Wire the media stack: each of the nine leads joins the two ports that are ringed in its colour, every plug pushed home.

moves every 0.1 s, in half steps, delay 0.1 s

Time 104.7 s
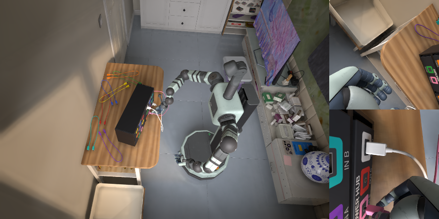C557 R494902505412527462520596521000t510532604i513550606m506538553r492536547e565852571 L543861394465519592540414533024t512479604i518442606m503443605r490442602e601771373

R483492506t507529485
R483492506
R483492506
hold
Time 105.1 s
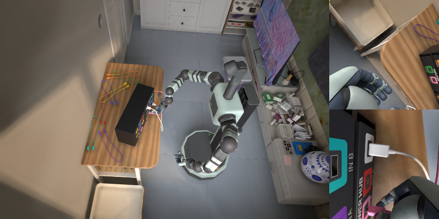C557 R494902505412528462521595522000t507533603i513550606m506538553r492536547e565852571 L543861394465519592540414533024t512479604i518442606m503443605r490442602e601771373

hold
hold
R485492500t511533481i508464477
R484492498t512534480i509463476
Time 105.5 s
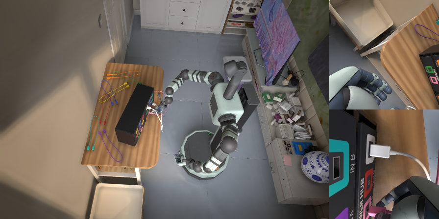C557 R493902506412528462521595522000t506534603i513550606m506538553r492536547e565851571 L543861394465519592540414533024t512479604i518442606m503443605r490442602e601771373

hold
Rt513533480
R487488501
R487486501
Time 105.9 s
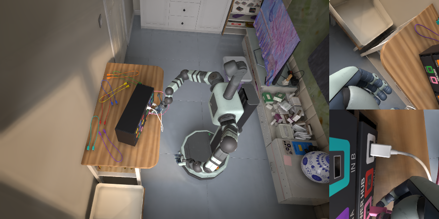C557 R493902506412528462521595522000t504535602i513550606m506538553r492536547e564851570 L543861394465519592540414533024t512479604i518442606m503443605r490442602e601771373

R488484502
R488484504
hold
R488488502
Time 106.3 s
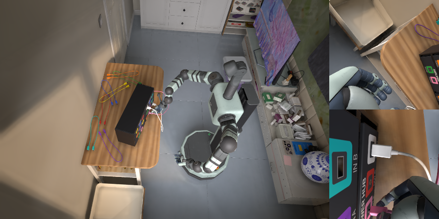C557 R493901506412528462521595522000t504536602i513551606m506538553r492536547e564851571 L542861394465519592539414533024t512479604i518442606m503443605r490442602e601771373

R489490500
R487492499
hold
hold
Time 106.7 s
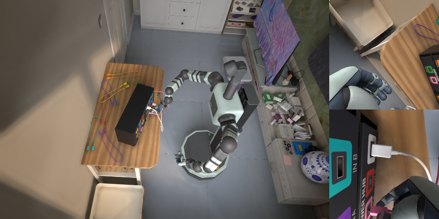C557 R493901506412528462521595522000t504536602i513551606m506538553r492536547e564851570 L543861394465519592540414533024t512479604i518442606m503443605r490442602e601771373

R484490496
R483490495
hold
hold
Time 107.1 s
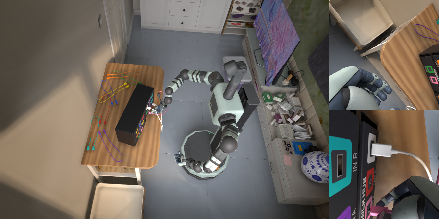C557 R493901505412528463521595522000t503536602i513551606m506538553r492536547e564851570 L543861394465519592540414533024t512479604i518442606m503443605r490442602e601771373

R484486498
R485484500
R487482501
R487484501
hold
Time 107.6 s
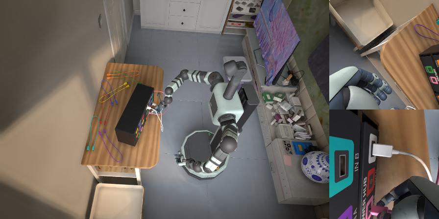C557 R492901506412529462522595522000t504537602i513552606m506538553r492536547e564851570 L542861394465519591539414533024t512479604i518442606m503443605r490442602e601771373

hold
R486488498
R486490498
hold
hold
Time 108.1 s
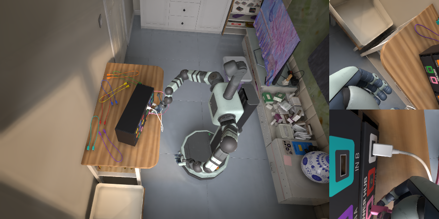C557 R492901506412529462522595522000t504537602i513552606m506538553r492536547e564851570 L543861394465519592540414533024t512479604i518442606m503443605r490442602e601771373

R494494498t512526487i507464481r500500499
R501500496t512522490i506468485
R504502495t511519492i505471487
R506500496t510519493i504475489
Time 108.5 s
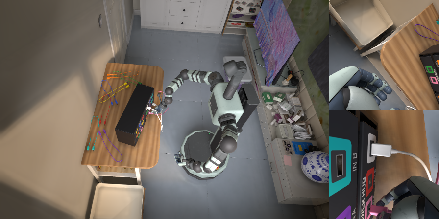C557 R493902505411528463521595521000t504535602i514551606m506538553r492536547e564851570 L542861394465519592539414533024t512479604i518442606m503443605r490442602e601771373

R506498496t510519493i504477490
Rt509518493i503478491
Rt509518493i503480491
Rt509518493i504480492
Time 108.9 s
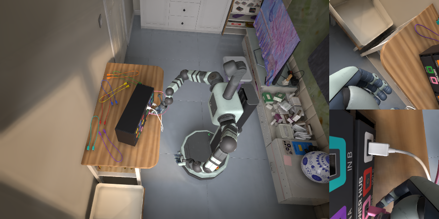C557 R493902505411527463520596521000t506532604i513549606m506538553r492536547e564852571 L542861394465519591539414533024t512479604i518442606m503443605r490442602e601771373

Rt508517494i503481492
Rt507512496i501487495m500500501r500499502
Rt507501499i501498498m500499505r500499504
Rt506493500i500506499m500499506r500497506
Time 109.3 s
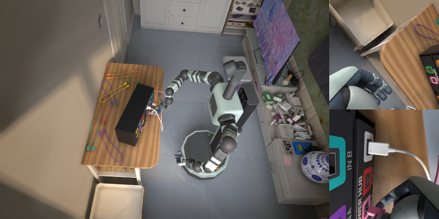C557 R493902505411527463520596521000t506531604i513549606m506538553r492536547e565852571 L542861394465519592539414533024t512479604i518442606m503443605r490442602e602771373

Rt506492500i499507499m500499504r500498506
Rt504492500i499507500m500500502r500499505
Rt501495500m500500502
Rt500499500i500501500
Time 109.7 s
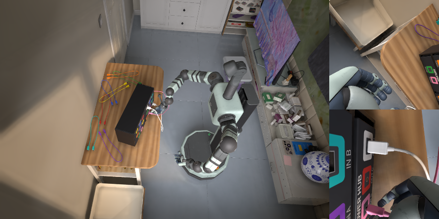C557 R494902504411527463520596521010t513524604i513555605m506537558r492533554e565852570 L542861394465519592539414533024t512479604i518442606m503443605r490442602e602770373

hold
Ri500499500m500500502
hold
R508500497
R515504491m499500501
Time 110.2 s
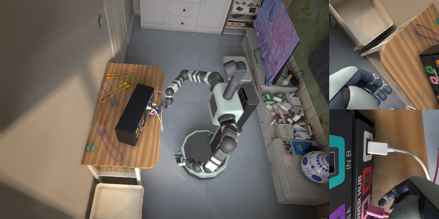C557 R494902505411527463520596521012t513522604i513556605m506537561r492534555e565852571 L542861394465519592539414533024t512479604i518442606m503443605r490442602e602771373

R518506488
R518504488
R513502494r500500501
hold
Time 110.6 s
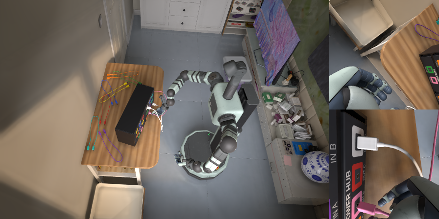C557 R497903502411527463520596521012t513522604i513556605m505537562r492534555e565853570 L542861394465519592539414533024t512479604i518442606m503443605r490442602e602771373

R502500501
hold
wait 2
R502496501513496505500t500503500i500497500e497506490
R502496501526492510500t500504500i500496500
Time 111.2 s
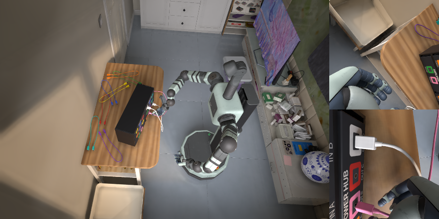C557 R497903502411527463519596522012t513522604i513556605m505537562r492534556e565853570 L542861394465519592539414533024t512479604i518442606m503443605r490442602e602771373

R502496501523492512500t500504500i500495500
R499496502516496509500t499504500i500495500
R502498501509498504500t499504500i500495500
Rt500504500i501495500
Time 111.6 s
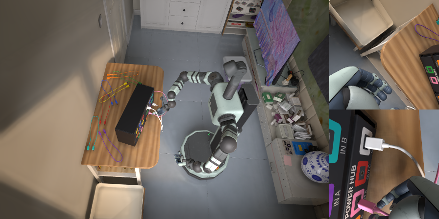C557 R497903502411527463512592538004t513527604i513551605m505537562r492534556e563853567 L542861394465519592539414533024t512479604i518442606m503443605r490442602e601770373

Rt500504500i501495500
Rt500504500i500498500
R499498502t500504500i500500499
Rt500501500i500499499
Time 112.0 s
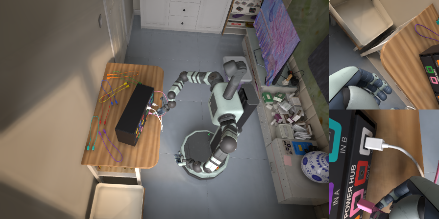C557 R497903502411527463512592538000t512531605i513548606m505537562r492534556e563853567 L542861394465519592539414533024t512479604i518442606m503443605r490442602e601770373

Rt501505498i502492498r500500499
Rt501510496i502486496m501500497r500500497
Rt502513495i503483494
hold
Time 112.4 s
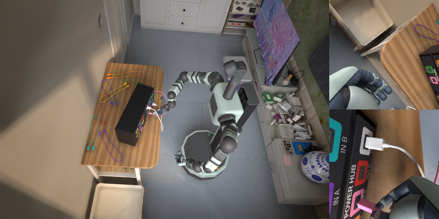C557 R497903502411527463512592538000t513532604i514546605m505537560r492534554e563853567 L542861394465519592539414533024t512479604i518442606m503443605r490442602e601770373

Rm500500497r500500498
Rr500500498
Rm500500497r500500498
R493496506499500502500m500500497r500500498
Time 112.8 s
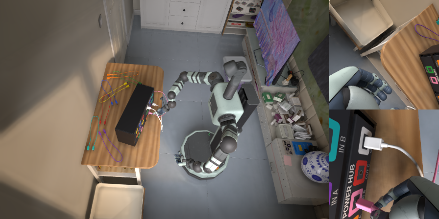C557 R497903502411527463512592538000t513533604i516545605m505537557r492534552e563853567 L543861394465519592539414533024t512479604i518442606m503443605r490442602e601770373

R491494507
R488492508t501513495m500500498r500500498
R485492509
R481490510m500501498r500501498
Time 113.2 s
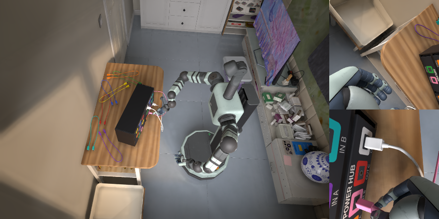C557 R497903502412527462512592538000t513533604i516544605m506537555r492534550e563853567 L543861394465519592540414533024t512479604i518442606m503443605r490442602e601771373

R478490511
R478490511
R477490510
R477490510r500501499
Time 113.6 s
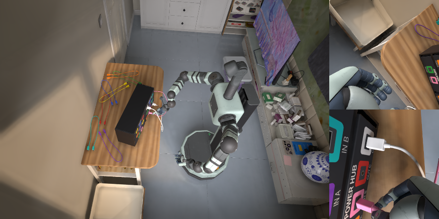C557 R497903502412528461512591538000t512534604i516544605m506538553r492535548e563853567 L543861394465519592540414533024t512479604i518442606m503443605r490442602e601771373

R477490510
R478488513
R480484513
R479484515
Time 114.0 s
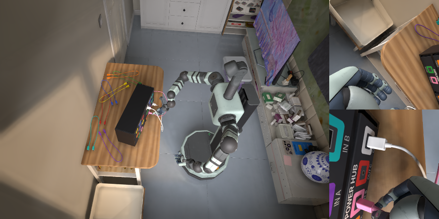C557 R496903502412528461512591539000t512534603i516544605m506538553r492536547e563853567 L543861394465519592540414533024t512479604i518442606m503443605r490442602e601771373

R481482516
hold
hold
R480486513
R478488513
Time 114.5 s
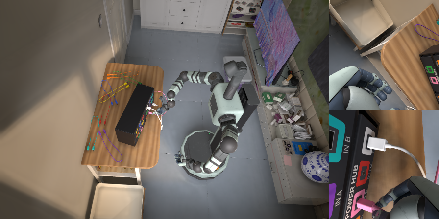C557 R496903502412528461513592538000t512535603i516545605m506538553r492536547e563852568 L543861394465519592539414533024t512479604i518442606m503443605r490442602e601770373

hold
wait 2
R483490510
R490494509
R493496506
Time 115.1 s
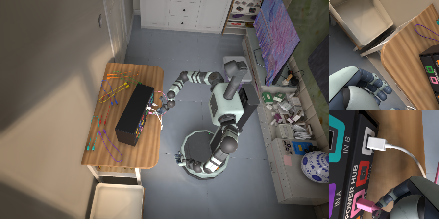C557 R496903502412528461512592538000t512535603i516545605m506538553r492536547e563853567 L543861394465519592540414533024t512479604i518442606m503443605r490442602e601771373

R496496505
R499496504
R500496504
hold
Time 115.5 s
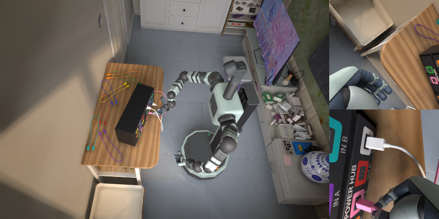C557 R497903502411527462512592538000t512534603i516544605m506538553r492536547e563853567 L542861394465519592539414533024t512479604i518442606m503443605r490442602e601771373

hold
Rt501509497i499488495
R500494504t501500499i499497498m500499504r500499503
Rt500491501i498509500m500500506r500500506
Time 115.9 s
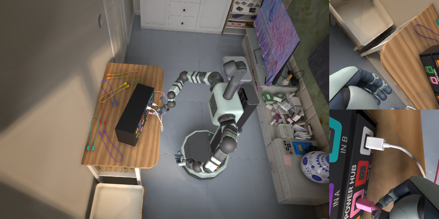C557 R496903502411527462512592538000t512534603i514544605m506538553r492536547e563853567 L542861394465519592539414533024t512479604i518442606m503443605r490442602e601770373

Rt501487501i499513500m500499508r500499506
Rt500487501i498514500r500499505
Rt500493500r500499503
Ri499503500m500500502
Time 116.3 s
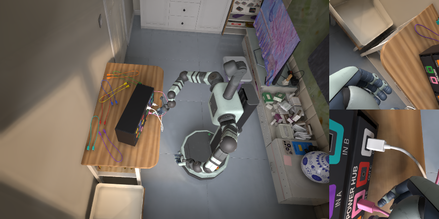C557 R497903502411526463511592538012t512522604i513557605m506537561r492534554e563853568 L543861394465519592540414533024t512479604i518442606m503443605r490442602e601770373

R502500501i500499500r500500501
R504500501
R506498502
R514494503
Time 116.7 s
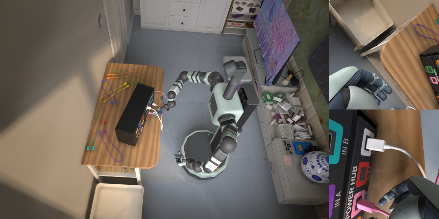C557 R497903502411527463511592538013t513521604i513558605m506537562r492534555e563853568 L542861394465519592539414533024t512479604i518442606m503443605r490442602e601770373

R526488506
R539478509
R552470515500498500500
R559462524500494500500
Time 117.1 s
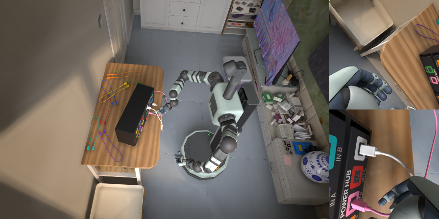C557 R505899504412527462511592538013t513521604i513557605m506537562r492534555e565852571 L542861394465519592539414533024t512479604i518442606m503443605r490442602e601770373

R560452539498488499500e526476547
R554444558499482497500e544460572
R543440580501476496500e569438590
R526444595506474500500
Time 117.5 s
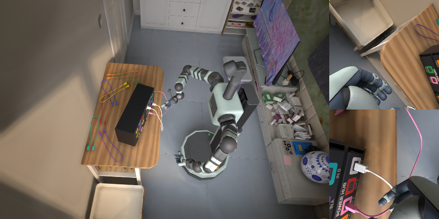C557 R515889514416528453508592539013t513521604i513557605m506537562r492534555e571847580 L542861394465519592539414533024t512479604i518442606m503443605r490442602e602771373

R510456603512474507500
R490472606521480513500
R470492606527488518500
R452512603535496521500
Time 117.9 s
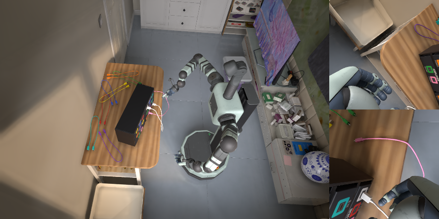C557 R516881536423529443495586551013t513521604i513557605m506537562r492534555e591831598 L543861394465519592540414533024t512479604i518442606m503443605r490442602e601771373

R441526597541502521500
R439536587546504519500
R439540577550506514500
R441540565553504508500e471546482
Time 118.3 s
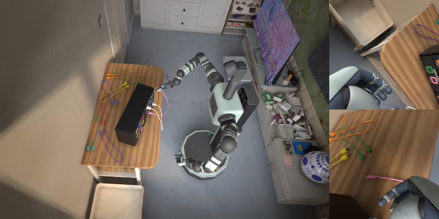C557 R503887556418534454485565575013t513521604i513557605m506537562r492534555e596829600 L542861394465519591539414533024t512479604i518442606m503443605r490442602e601771373

R449536551554502500500e467550476
R456534538554498494500
R462528530554494489500
R469524522548492487500
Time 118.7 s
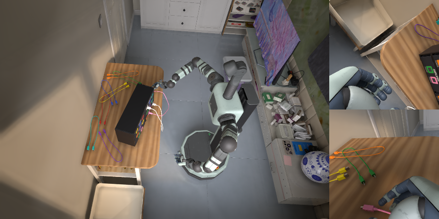C557 R492896568419551471486530594013t513521604i513557605m506537562r492534555e589838596 L542861394465519591539414533024t512479604i518442606m503443605r490442602e601771373

R477518514542492487500
R484512508534494490500
R491508507525496493500
R496504505513496494500
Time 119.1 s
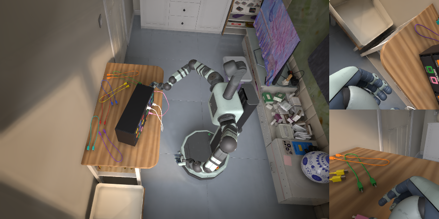C557 R487900572425565485482502598013t513521604i513557605m506537562r492534555e582842591 L542861394465519591539414533024t512479604i518442606m503443605r490442602e602771373

hold
hold
hold
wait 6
R493504497
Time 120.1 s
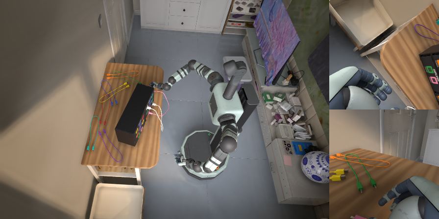C557 R486901572426566486481500598013t513521604i513557605m506537562r492534555e581842591 L542861394465519591539414533024t512479604i518442606m503443605r490442602e602771373

R483512495
R474522496501498503500
R472530495
R480532496
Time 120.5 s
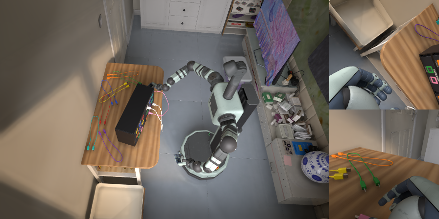C557 R482905571426565485480500598013t513521604i513557605m506537562r492534555e577844587 L542861394465519591539414533024t512479604i518442606m503443605r490442602e601771373

R490528498
R498522499
R503518499
R502510501
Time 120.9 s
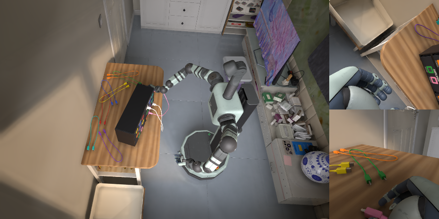C557 R479910570426565485480499598013t513521604i513557605m506537562r492534555e575846584 L542861394465519591539414533024t512479604i518442606m503443605r490442602e602771373

R502506501
hold
Rt500507499i501493499m500500499
Rt501518495i503483495m500500497r500500498
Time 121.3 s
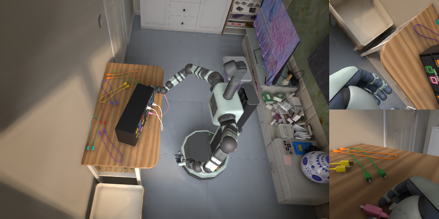C557 R479911571425565485480500598013t514521604i513557605m506537562r492534555e575847584 L543861394465519592540414533024t512479604i518442606m503443605r490442602e601771373

Rt502527490i504475490
Rt501519493i503483493m500500497r500500497
Rt499510497i500492497m500500497
Rt498501500i499499500r500500498
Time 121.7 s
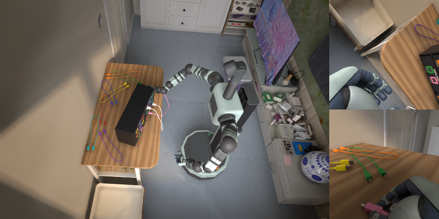C557 R479912570426565485480500598001t515530602i514549603m506537559r492534553e575847584 L542861394465519591539414533024t512479604i518442606m503443605r490442602e601771373

R502502501t498495502i497506502m500500497r500500498
R503506499i499504502
Rt498497501m500500501r500501500
hold
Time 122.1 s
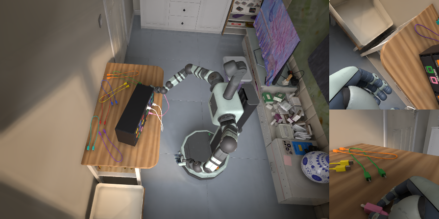C557 R479911570425565485480499598004t515527604i514551604m506537556r492534551e575847584 L543861394465519592540414533024t512479604i518442606m503443605r490442602e601771373

Rt498499500i499501500m500500504r500500502
Rr500499502
Rt498500500r500499502
Rt498496501i499505501
hold
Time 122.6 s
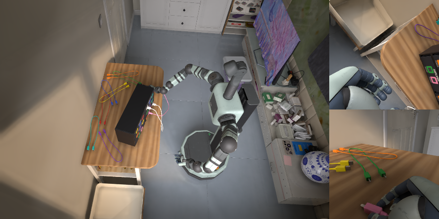C557 R479911570425565485480499598004t515527604i514551604m506537560r492534553e575847584 L543861394465519592540414533024t512479604i518442606m503443605r490442602e601771373

Rt498501500i499500500m500500501r500500501
R502504501499500497500t498506499i500495499m499500500r500501500
R504500501499502497500t499512497i501490497m500500498r500500498
Rt500514496i502488496
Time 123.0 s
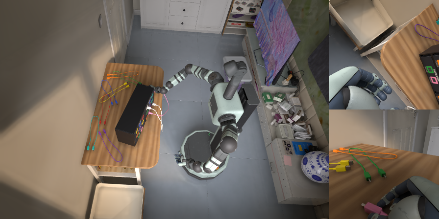C557 R479911570425565485480500598004t514527604i513551604m506537560r492534554e575847584 L543861394465519592539414533024t512479604i518442606m503443605r490442602e601771373

Rm500500497r500500498
Ri502488496m500500497r500500498
Rr500500498
Rm500500498r500500498
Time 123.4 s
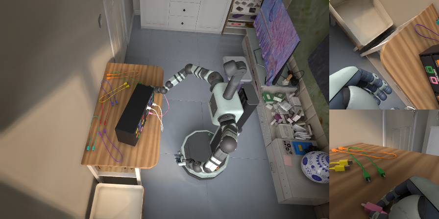C557 R480911571426565486481500598001t515530604i514549604m505537557r492534551e575847584 L542861394465519592539414533024t512479604i518442606m503443605r490442602e602771373

Rm500500498r500500498
R502498501
R502494501m500500498r500501498
R500484500
R500470500t500508497i501493497m500501498e506498507
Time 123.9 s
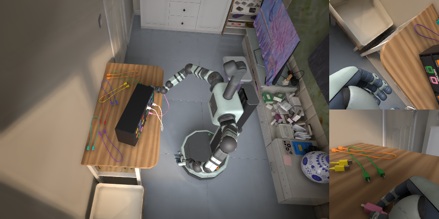C557 R480911571426566486481500598001t514529604i514549605m506537554r492535548e575847584 L542861394465519592539414533024t512479604i518442606m503443605r490442602e602771373

R502458501t499504499i500496499r499501499
R503454499m500501500r499501500
R502462501t500504499m500500501
R502474501t501505499i501494499r500500501
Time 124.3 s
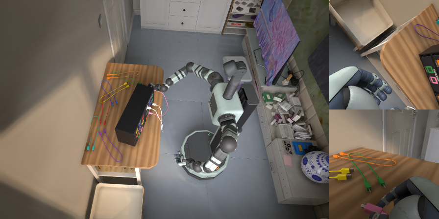C557 R480902571426566486481500598003t513529604i513550605m506538553r491536547e577845586 L542861394465519592540414533024t512479604i518442606m503443605r490442602e602771373

R500486500
R500494500
Rt500507498i501494498
hold
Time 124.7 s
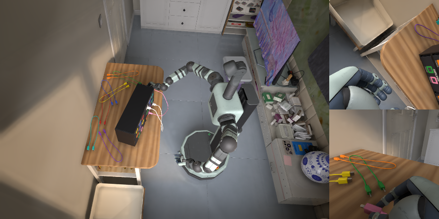C557 R480900571426566486481500598002t514529604i513549605m506538554r491536548e577844587 L542861394465519592539414533024t512479604i518442606m503443605r490442602e602771373

R504498500499500502500
R512496498496500505500
R521494496491500511500
R537490489484498519500
